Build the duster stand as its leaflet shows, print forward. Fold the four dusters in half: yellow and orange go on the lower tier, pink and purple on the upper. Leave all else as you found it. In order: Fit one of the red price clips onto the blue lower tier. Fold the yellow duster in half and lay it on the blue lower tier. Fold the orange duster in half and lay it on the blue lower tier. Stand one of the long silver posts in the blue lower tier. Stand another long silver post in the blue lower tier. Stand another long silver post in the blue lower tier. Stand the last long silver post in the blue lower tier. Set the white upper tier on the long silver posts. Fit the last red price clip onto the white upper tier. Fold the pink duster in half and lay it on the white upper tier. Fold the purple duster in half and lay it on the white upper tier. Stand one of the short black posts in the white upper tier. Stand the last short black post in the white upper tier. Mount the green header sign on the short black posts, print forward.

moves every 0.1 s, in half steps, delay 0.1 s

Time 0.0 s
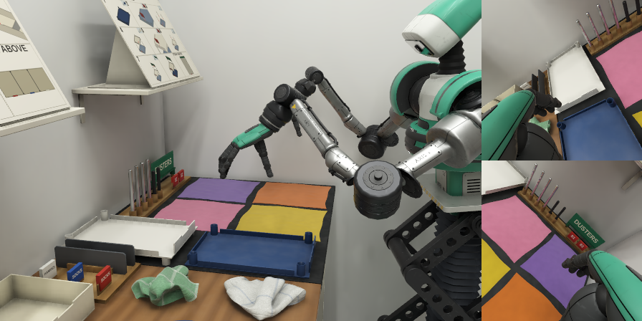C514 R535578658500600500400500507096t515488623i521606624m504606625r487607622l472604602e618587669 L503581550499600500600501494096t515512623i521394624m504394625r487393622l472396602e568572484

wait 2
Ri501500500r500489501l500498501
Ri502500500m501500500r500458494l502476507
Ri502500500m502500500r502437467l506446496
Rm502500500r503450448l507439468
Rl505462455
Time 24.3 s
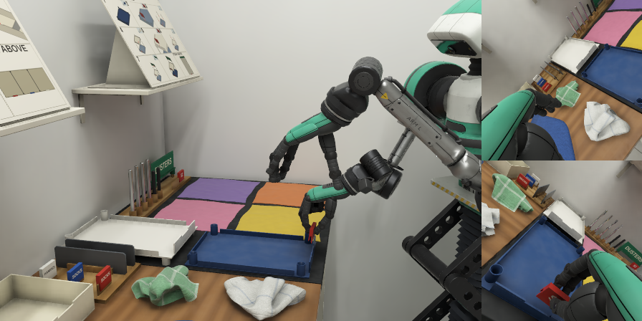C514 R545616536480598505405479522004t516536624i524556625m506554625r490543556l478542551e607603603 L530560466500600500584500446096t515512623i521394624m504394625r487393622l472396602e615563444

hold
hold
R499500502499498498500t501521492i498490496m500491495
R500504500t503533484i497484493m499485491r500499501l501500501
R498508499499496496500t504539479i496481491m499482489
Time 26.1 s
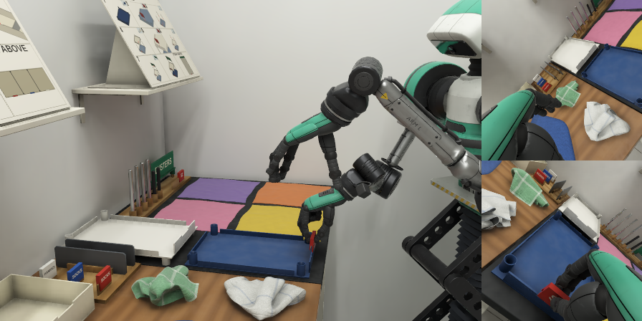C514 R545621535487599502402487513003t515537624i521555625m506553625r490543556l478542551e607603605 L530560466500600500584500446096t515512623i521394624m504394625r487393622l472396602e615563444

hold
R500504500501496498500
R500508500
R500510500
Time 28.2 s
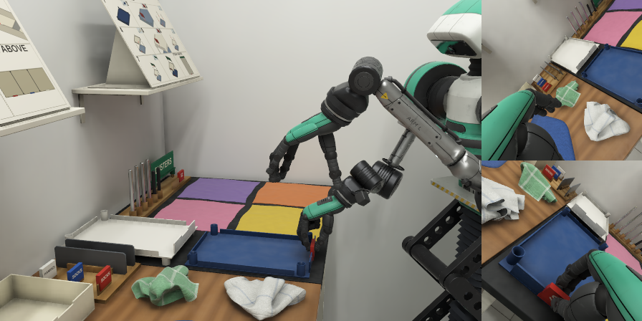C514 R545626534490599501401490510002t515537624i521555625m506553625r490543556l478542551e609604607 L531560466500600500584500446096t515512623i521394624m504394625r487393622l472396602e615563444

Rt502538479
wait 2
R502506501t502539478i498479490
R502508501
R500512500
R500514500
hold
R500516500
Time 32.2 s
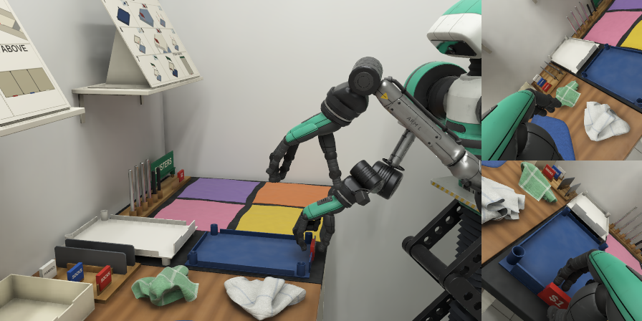C514 R545626534490599501401490510028t515525624i524568626m506568625r490540565l479539558e609604606 L530560466500600500584500446096t515512623i521394624m504394625r487393622l472396602e615563444

Rl500500501
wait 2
R500486500m500501500
R500470500t500499500i500501500m500502500
R500452500e483490495
R501442502498498499500t500498500i500502500m500502500
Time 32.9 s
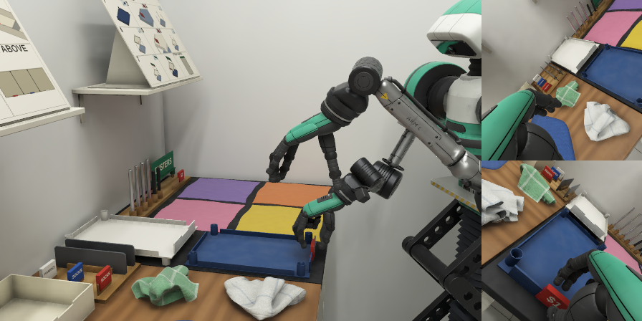C514 R545624534490599501401490510029t515525624i524569626m506569625r490541566l479539559e608604606 L530560466500600500584500446096t515512623i521394624m504394625r487393622l472396602e615563444

R497436510499488496500t500498500i500502500m500502500
R488434522502478494500
R478436544502474492500t500497500i500503500m500502500e460474541
R469442562503472490500i500502500e456466565
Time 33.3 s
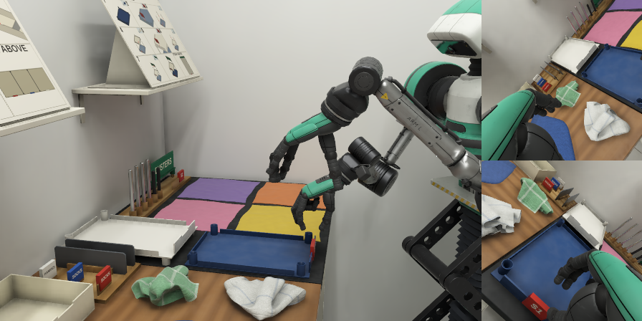C514 R544611536492600500400492502033t515523624i524571626m506572625r490541566l479539559e604601607 L530560466500600500584500446096t515512623i521394624m504394625r487393622l472396602e615563444

R464456571501474490500t500497500i500503500m500503500e467470568
R465468569500478492500m500502500
R472480559502484494500t501498500i500502500m500502500
R478486544501488496500
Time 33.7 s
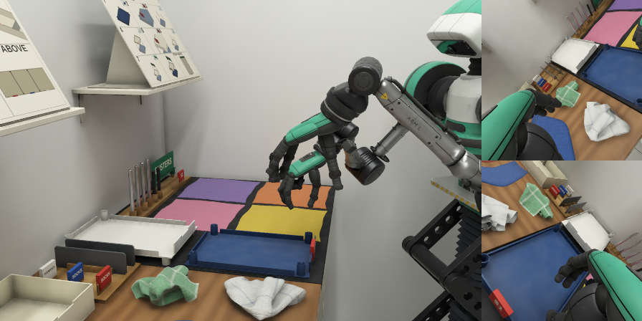C514 R537602550498600500401498484039t514520624i524574626m506574625r490541566l479539559e597595619 L530560466500600500584500446096t515512623i521394624m504394625r487393622l472396602e615563444

R488494524
hold
hold
hold
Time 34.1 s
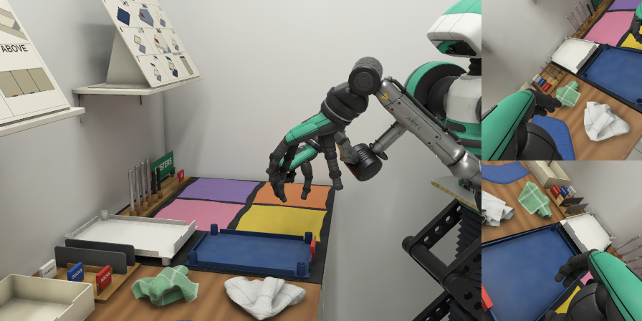C514 R534600555500600500402500479041t515519624i524575626m506575626r490541566l479539559e597594623 L530560466500600500584500446096t515512623i521394624m504394625r487393622l472396602e615563444

Rt500499500i500502500
Rt500493501i500509501m500505500r500498505l500499501
Rt500482501i499520501m499515501r499499523l501497513
Rt500474500i498522500m498524501r497527550l499509538
Rt500477497i497520497m498525499r496556549l495542546
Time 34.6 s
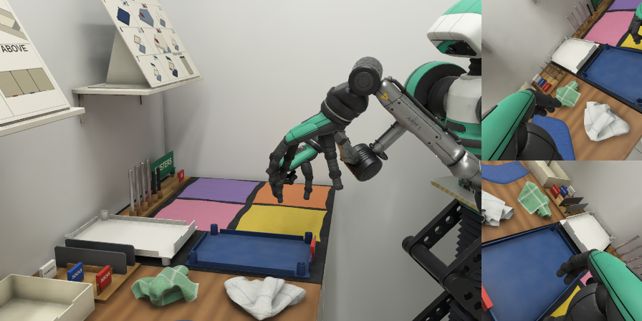C514 R534600555500600500402500479066t515507626i523590627m506585626r490538582l480536568e597594623 L530560466500600500584500446096t515512623i521394624m504394625r487393622l472396602e615563444

Rt500486497i498511497r498559529l492565527
Rr500540506l494554504
Rr501519498l499524495
Rt500499500l500506497
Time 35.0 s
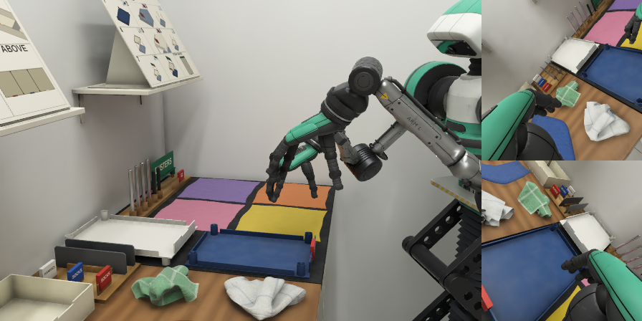C514 R534600555500600500402500479096t515488623i521602625m504606625r487601623l472599605e597594623 L530560466500600500584500446096t515512623i521394624m504394625r487393622l472396602e615563444

Rr500504499l500503499 B501500500
B505500498
Rl500501500 B513500495
Rl500501499 B522500492
